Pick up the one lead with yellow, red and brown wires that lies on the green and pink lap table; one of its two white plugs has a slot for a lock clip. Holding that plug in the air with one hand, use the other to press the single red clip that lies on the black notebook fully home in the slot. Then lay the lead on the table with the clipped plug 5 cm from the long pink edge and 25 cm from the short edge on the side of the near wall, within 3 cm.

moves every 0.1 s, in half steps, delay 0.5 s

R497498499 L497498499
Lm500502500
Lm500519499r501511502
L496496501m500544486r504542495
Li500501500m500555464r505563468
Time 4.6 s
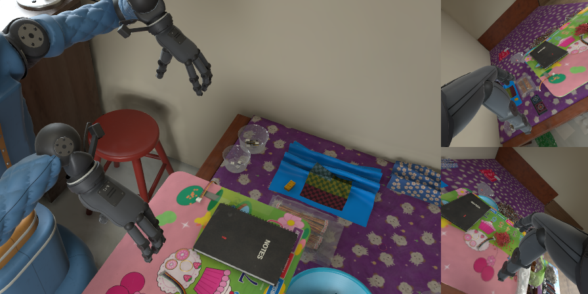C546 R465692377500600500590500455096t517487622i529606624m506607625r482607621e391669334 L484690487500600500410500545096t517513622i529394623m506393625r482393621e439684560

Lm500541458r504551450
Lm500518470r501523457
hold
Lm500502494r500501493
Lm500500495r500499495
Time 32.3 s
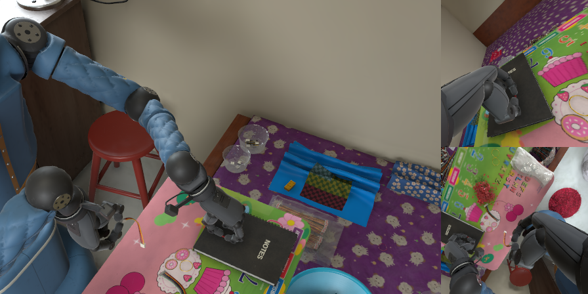C546 R458698388550552570471586457000t517538608i525554609m506545563r486543556e385685328 L513744409503600498404504529000t517466607i525445609m506455565r487458557e458711489

R491498516517502488500 L444448515470510517500e498510543
R490500514515502488500 L441450514470512517500
R489500517515502488500 L441452514470512517500
R489498517517500488500 L441452514468510518500
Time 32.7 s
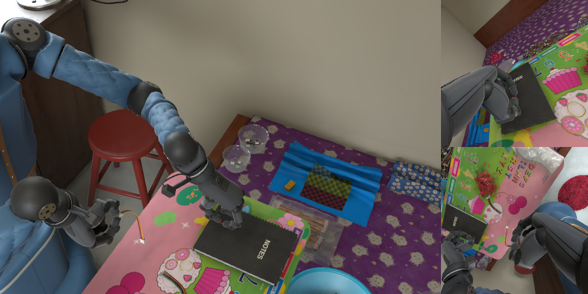C546 R456698391555538574479593468000t517537608i525554609m506545563r486543556e380691325 L510729410501600494405503530000t517466607i525445609m506455564r487458556e460707490

R489498517518500490500 L441454514469510519500
R489498517518502490500 L443454514471510519500
R491500516517502488500 L443454514470510517500
R491500516517502488500 L441454512468512518500
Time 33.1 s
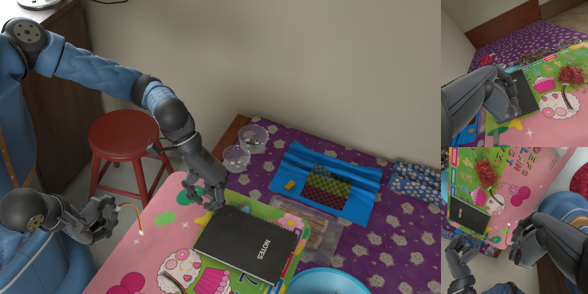C546 R455698395559523577487597481000t517537608i525554609m506545563r486543556e375698324 L498717412488596473407499537000t517466607i525445609m506455564r487458556e460709500

R489498517515502488500 L443454514468512518500
R489498517515502488500t502507496 L443454514470510517500
R491500516517502488500 L441454512470510517500
R491500516517500488500 L440456510470510517500
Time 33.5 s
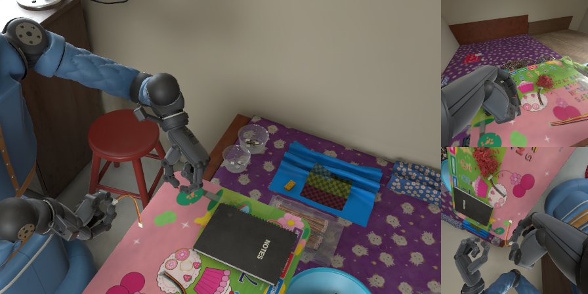C546 R453697398561508579495600494000t517537608i525554609m506545563r486543556e371704324 L485706414473584453411497545000t517466607i525445609m506455564r487458556e457713507

R489498517517500488500 L442458510470512517500
R490498519517502488500 L443466505472512516500
R491500518516502490500 L451496492481508511500
R491500518516502490500 L462524477489504506500
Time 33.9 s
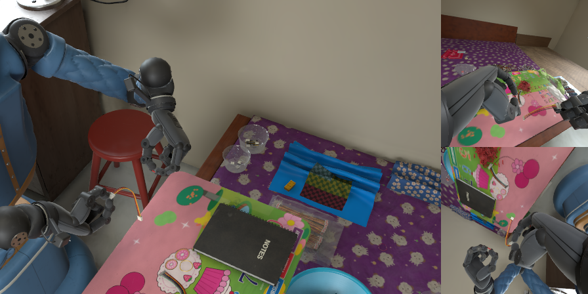C546 R451697402562493578504600506000t517537608i525554609m506545563r486543556e366711324 L472696417459567438415497553000t517466607i525445609m506455564r487458556e452719512

R491498516517502488500 L476532474
R490498514515502488500 L485528482498500501500
R493498509 L493516492
hold
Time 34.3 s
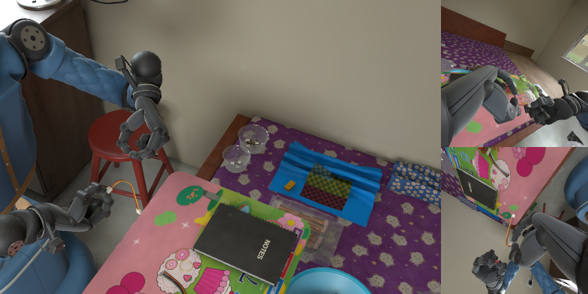C546 R449697405562477575514597518000t517538608i525554609m506545563r486543556e361718327 L459686419446546429420499560000t517466607i525445609m506455564r487458556e447726513

R499498503502500499500 L498498501
hold
R498498501
hold
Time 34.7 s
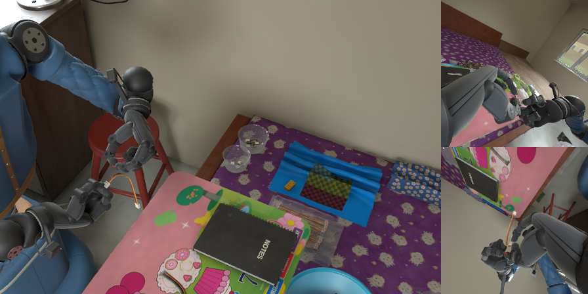C546 R448697409560463571522593529000t517538608i525554609m506545563r486543556e357725330 L453692414444540428421500561000t517466607i525445609m506455564r487458556e441732512

hold
hold
hold
hold
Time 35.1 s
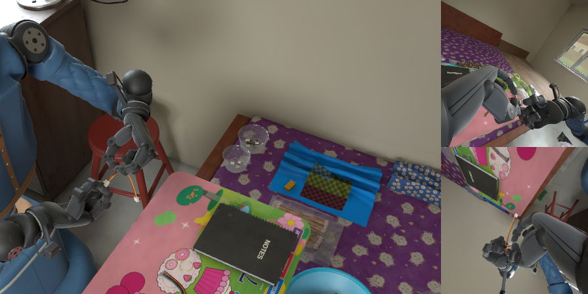C546 R448697409560462570523592531000t517538608i525554609m506545563r486543556e356726331 L453693414444540428421500561000t517466607i525445609m506455564r487458556e440733512

hold
hold
L494498496506496511500
L490500491514490521500
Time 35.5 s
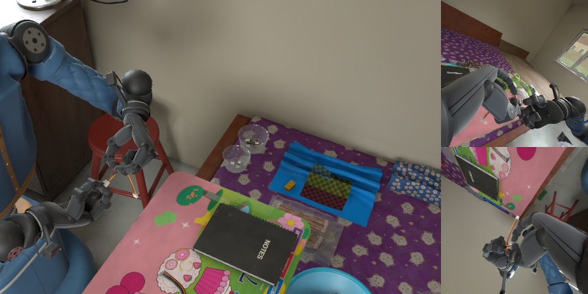C546 R448697409560462570523592531000t517538608i525554609m506545563r486543556e356726331 L453693414444540428421500561000t517466607i525445609m506455564r487458556e440733512

L489502487514488523500
L489502487514488523500
L490502489514488523500
L490502491514490521500
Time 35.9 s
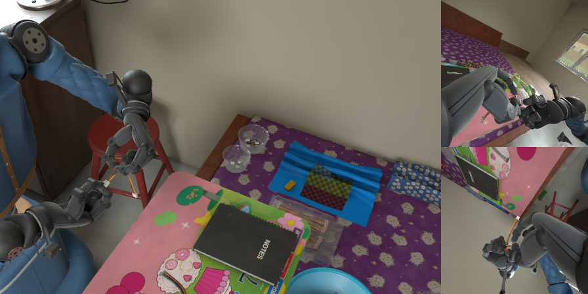C546 R448697409560462570523592531000t517538608i525554609m506545563r486543556e356726331 L453693414444540428421500561000t517466607i525445609m506455564r487458556e440733512

L490502491508494512500
L493502492504498505500
L494502494
L494502496
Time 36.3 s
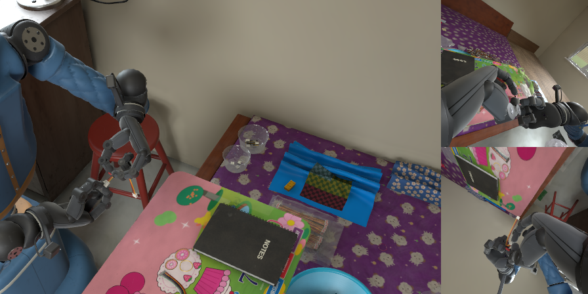C546 R448697409560462570523592531000t517538608i525554609m506545563r486543556e356726331 L451694412443539427418483554000t517466607i525445609m506455564r487458556e443731508

hold
hold
hold
hold
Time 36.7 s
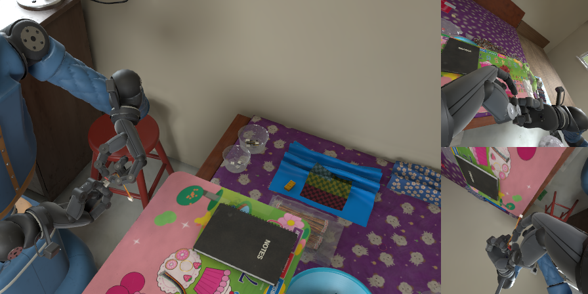C546 R448697409560462570523592531000t517537608i525554609m506545563r486543556e356726331 L449695409443538427418468547000t517466607i525445609m506455564r487458556e445730505

hold
hold
hold
hold
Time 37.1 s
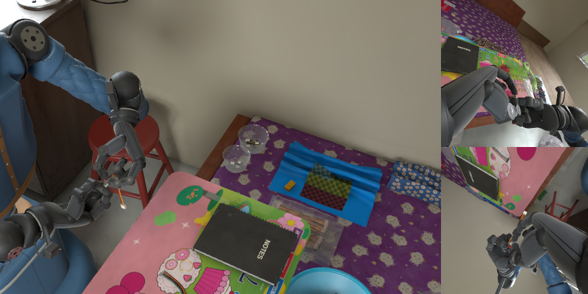C546 R448697409560462570523592531000t517537608i525554609m506545563r486543556e356726331 L449695408443538427418468547000t517466607i525445609m506455564r487458556e444730504

hold
L498500501
hold
L498500501
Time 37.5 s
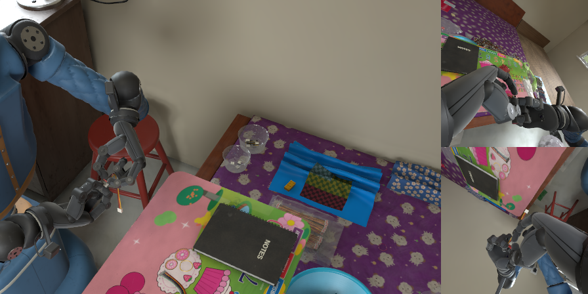C546 R448697409560462570523592531000t517537608i525554609m506545563r486543556e356726331 L449695408443538427418468547000t517466607i525445609m506455564r487458556e444730504

hold
hold
hold
hold
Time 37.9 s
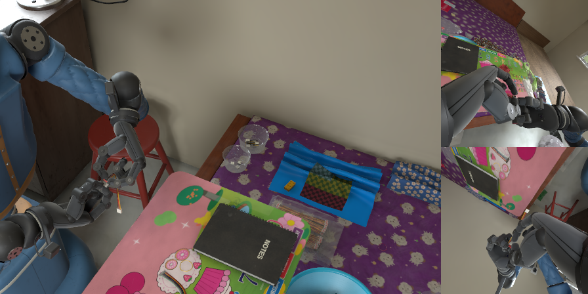C546 R448697409560462570523592531000t517537608i525554609m506545563r486543556e356726331 L449696408443538427418468547000t517466607i525445609m506455564r487458556e444730505

hold
Lr500499500
Lt500497499i500502498m500501503r500500503
Lt500501500i500496499m500500506r500502508
